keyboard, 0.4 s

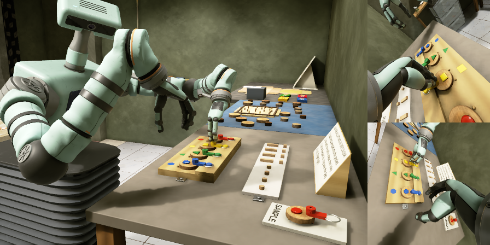R -23 175 707, 0 100 0, 88 0 47, 49, tips 13 8 104, 20 70 106, 5 70 105. L 93 266 923, 0 100 0, 23 0 97, 0, tips 12 -34 104, 20 -39 104, 5 -40 104. Base. Camera 1118, 0 23 97, 100 -1 0

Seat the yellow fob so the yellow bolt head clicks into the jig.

L> a1 r22 thumb 0 1 1 index 0 -3 2
